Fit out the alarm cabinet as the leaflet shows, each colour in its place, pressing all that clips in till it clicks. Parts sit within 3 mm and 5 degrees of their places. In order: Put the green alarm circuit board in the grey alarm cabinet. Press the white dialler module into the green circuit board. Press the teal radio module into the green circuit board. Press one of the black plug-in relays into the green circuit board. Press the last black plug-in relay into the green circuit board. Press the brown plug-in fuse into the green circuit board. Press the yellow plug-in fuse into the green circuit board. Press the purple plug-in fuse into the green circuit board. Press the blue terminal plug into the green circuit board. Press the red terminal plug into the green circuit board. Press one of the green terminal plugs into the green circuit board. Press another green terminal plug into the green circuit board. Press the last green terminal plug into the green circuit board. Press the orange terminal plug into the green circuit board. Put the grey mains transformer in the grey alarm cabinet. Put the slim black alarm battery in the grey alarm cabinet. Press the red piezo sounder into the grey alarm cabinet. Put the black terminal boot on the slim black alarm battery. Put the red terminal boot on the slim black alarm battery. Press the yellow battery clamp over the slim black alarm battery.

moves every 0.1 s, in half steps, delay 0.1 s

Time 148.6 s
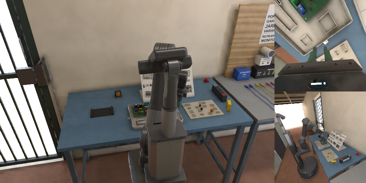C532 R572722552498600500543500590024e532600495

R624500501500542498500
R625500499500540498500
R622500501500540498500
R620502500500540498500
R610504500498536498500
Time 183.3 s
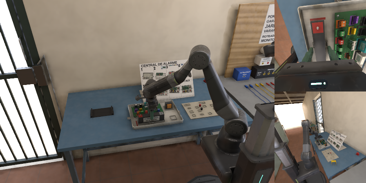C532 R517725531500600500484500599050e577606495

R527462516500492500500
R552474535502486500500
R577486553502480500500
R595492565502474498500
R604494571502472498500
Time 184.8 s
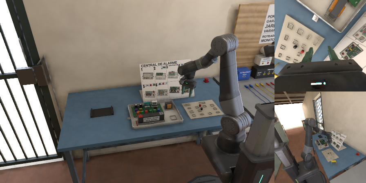C532 R589717580498600506425495566050e610597510

R606498571503472496500
R605500573503472496500
R603500575505470497500
R600500578505470497500
R594498585505470497500
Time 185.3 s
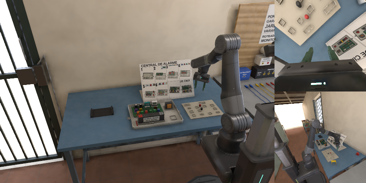C532 R618717601498600508409494542050e620600522

R587500594505470497500
R579500598505470497500
R568500604503470496500
R556498612503470496500
R545500616505472495500
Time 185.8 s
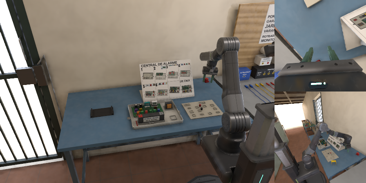C532 R640717629497599510401496514050e629610541

R539502616505472495500
R532508611505474497500
R527518604505476497500
R520528582505480497500
R512540552504488499500
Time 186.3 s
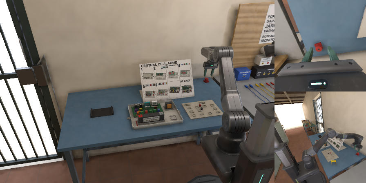C532 R650720659497599513401499488050e633632563

R505536524502494500500
R500522508
R498510500
R498504498
hold
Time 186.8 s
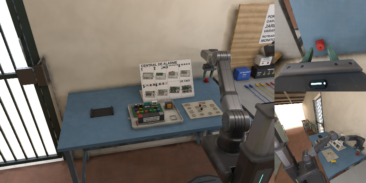C532 R651727665497599513401499484050e635642570

hold
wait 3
R496496497
hold
R496498497
hold
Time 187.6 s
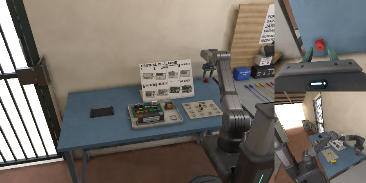C532 R651727665497599513401499484050e634642569

hold
R500508498500500498500
R500518500
R500528502
R499532504502500500500
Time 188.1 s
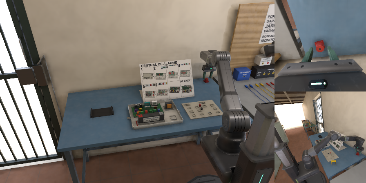C532 R650730665498599513401500484050e634643570

R500526502
R500516500
R498506498
R498500498
hold
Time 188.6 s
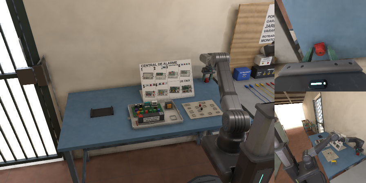C532 R650736665497599514401500484050e634646572

hold
R500498498500500500460
R500498498500500500460
R498498498500500498460
hold
R498498498500500500500
R500498498500500500467
hold
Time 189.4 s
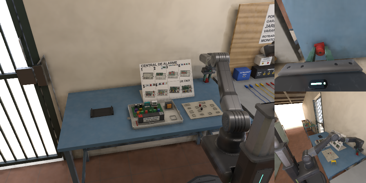C532 R650736665498599514401500484030e634646572

R500490498
R499480496
R494458480
R488442461500502500500
R481444426
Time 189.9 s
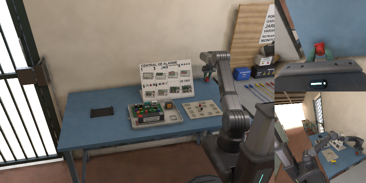C532 R650730663498599514401500484030e634642570

R473460394500504500500
R468476379
R465490376498504500500
R458498379498504502500
R451498381498504502500
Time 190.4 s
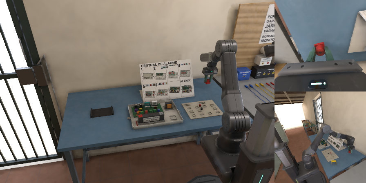C532 R641722633499599515401500488030e630617549

R442498386498504500500
R433498390500504500500
R426500395500504500500
R421500400498504500500
R416498405498504502500
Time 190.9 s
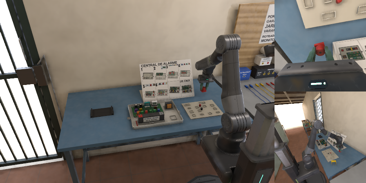C532 R623722602499599515400501492030e623602528

R413498408500504502500
R411498410500504500500
R408498411500504500500
R406498413500504502500
R406500413500504502500
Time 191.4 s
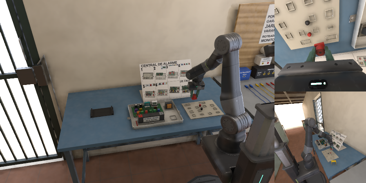C532 R599722577501599515400501496030e615596510

R408500413500504502500
R408498413498504502500
R408500413498504502500
R409502416500504502500
R416506421500504502500
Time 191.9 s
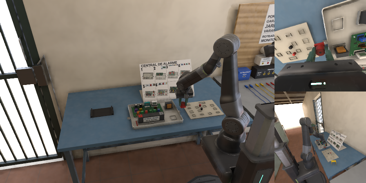C532 R573722553501599515400501500030e608594497

R425512429498504502500
R443522449
R463528470
R482524486
R496514497
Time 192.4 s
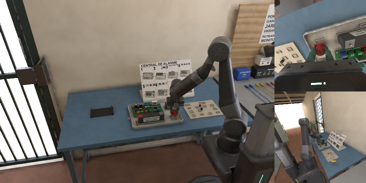C532 R557728538501599514400501502030e599596493

R500506500
hold
hold
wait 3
R506500501
hold
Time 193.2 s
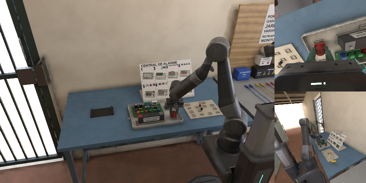C532 R557729538501599514400500502030e597597493

hold
hold
R502506500
R502512500
R500516500
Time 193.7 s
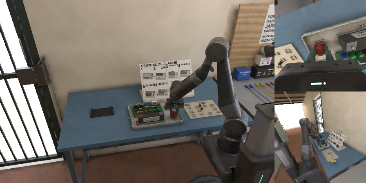C532 R558730538501599514400500502030e596597494

R500516500
R502516500
R502514500
R502510500
R502510500
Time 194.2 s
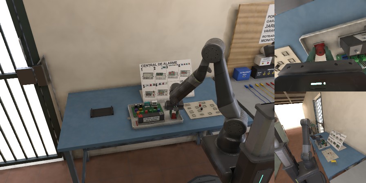C532 R557734538501599514400500502030e592599496

hold
hold
hold
R502504500
R502498500
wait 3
R502496500500500502516
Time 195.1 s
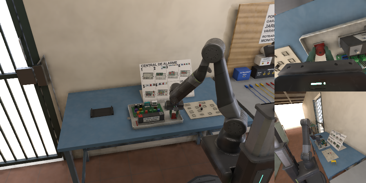C532 R557734538501599514400500502030e592599496

hold
hold
hold
hold
R502500498
R502492498
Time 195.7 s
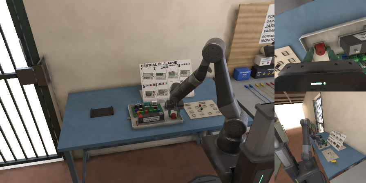C532 R557734539500599514400500502046e593598496

R502478500
R502468500
R502466500
R500472500
hold
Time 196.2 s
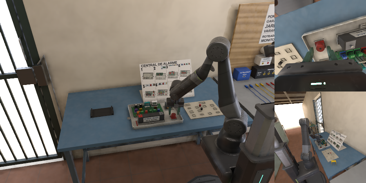C532 R557728539500599514400499502046e598596493

hold
R502500498
hold
R504496501500502500480
R507494504500504500500
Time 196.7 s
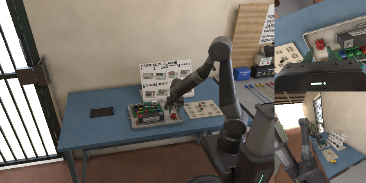C532 R557726538500599514400500502046e599595492

R523492509500512502500
R546490516497524504500
R572490527495538505500
R595494536493550505500
R606498541493558505500
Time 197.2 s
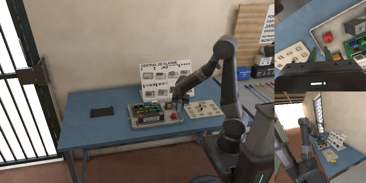C532 R570724543500599511403497526026e606594493

R610498541493560505500
R612500542493560505500
R608502541493560503500
R598504537494554501500
R583508532494546499500
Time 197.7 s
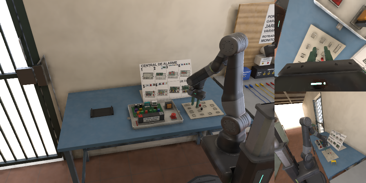C532 R599724555499600503433497574026e616592498

R564512524496534499500
R540518515498522498500
R521520508498512498500
R507516504
R502508500
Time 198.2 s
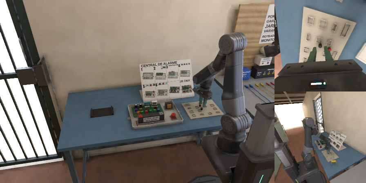C532 R612729560500600500452500588026e619594506

R500502498
hold
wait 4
R498500498
hold
hold
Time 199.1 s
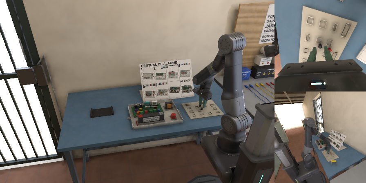C532 R612730560500600500452500588026e618595508

hold
R502506498
R502514498
R502524500
R500528500
R500522500
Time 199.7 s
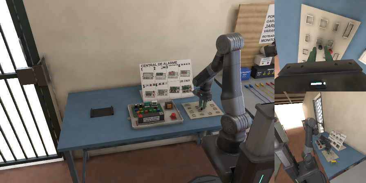C532 R612734560500600500452500588026e617596511

R500514498
hold
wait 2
R500500498500500500474
hold
hold
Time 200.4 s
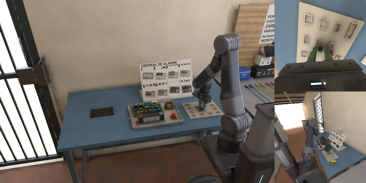C532 R612736560500600500452500588026e615597514

hold
hold
hold
R502494500
R502488500
R495470497
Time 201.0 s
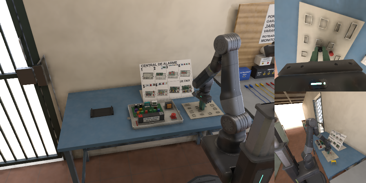C532 R612736560500600500452500588014e615597514

R481442492500498500500
R457430483500494500500
R422436473500492500500
R397454464500490500500
R385472462500488502500
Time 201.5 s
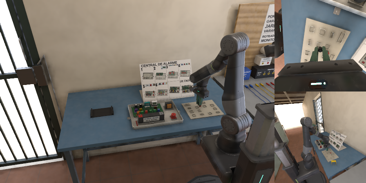C532 R602722556500600501449500586014e618592499

R382484461500488502500
R380488460500488502500
R380492458498488502500
R380494458498488502500
R382492459500488502500
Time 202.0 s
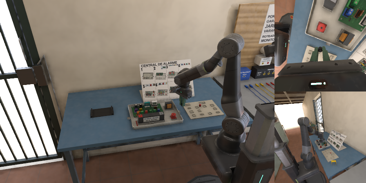C532 R569717545501600501440500580014e610593494

R387492462500490502500
R401494467498490502500
R420496473500492502500
R443500480500494502500
R468504489
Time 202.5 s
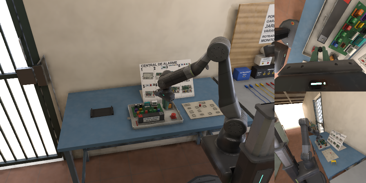C532 R540715535500600501432500573014e597596492

R486506497
R496508499
R500506498
hold
R502500500
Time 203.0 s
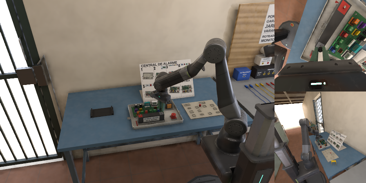C532 R535716534500600500431500572014e593598493

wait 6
R504498501
hold
hold
hold
R500506498
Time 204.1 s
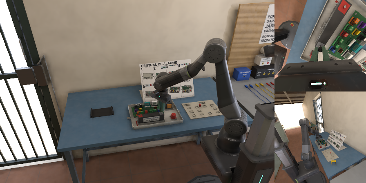C532 R536716534500600500431500572014e593598493

R500514498
R500518498
R502516498
R502514498
R502514500
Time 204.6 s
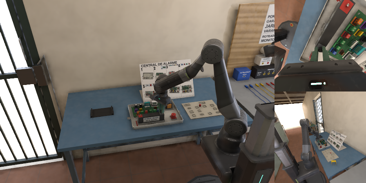C532 R535720534500600500431500572014e591599493

R502512500
R502510500
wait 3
R502504498
R502500498
R502498498
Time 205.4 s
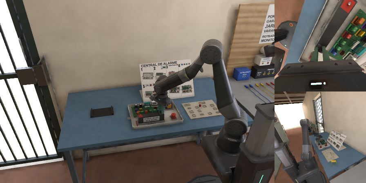C532 R535722534500600500431499572014e590599494

hold
hold
R502498498500498500514
R502498498500498500512
hold
hold
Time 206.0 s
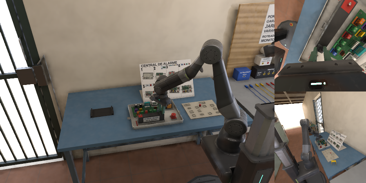C532 R535722534500600500430500572027e590599494

R500494500
R500488500
R506480501500502502500
R515470505
R539470518500504500500
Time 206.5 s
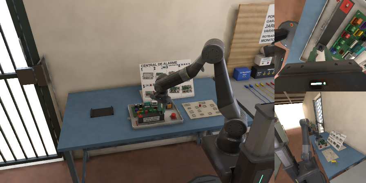C532 R536719534499600500431499572026e592598493

R571478533500506500500
R595488544500508500500
R612494552500510498500
R619496556500512498500
R621498556500512500500
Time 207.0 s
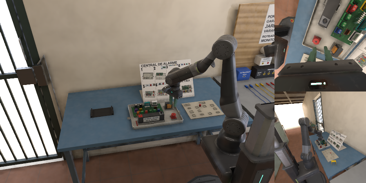C532 R559714545499600500437500577026e605594494

R621500556500512498500
R619500558500512498500
R617502557502512498500
R617508555502512498500
R608520549500510498500
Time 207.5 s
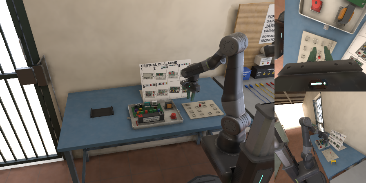C532 R592715561499600500446499584026e616592498

R597536545500508498500
R574548536500506498500
R543558521500504498500
R518550510
R505530503
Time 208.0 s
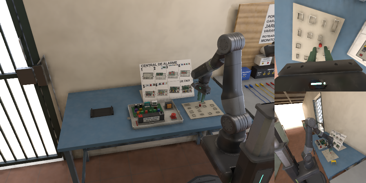C532 R612727570499600499451500587026e618596511

R502514498502500498500
hold
hold
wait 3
R498498500
hold
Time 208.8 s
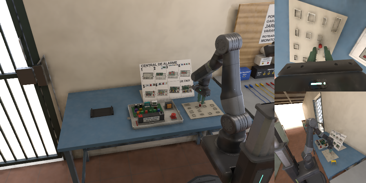C532 R612729570500600500451500587026e617597514

hold
hold
R500508498500502500500
R502516498
R502524498
R500528498
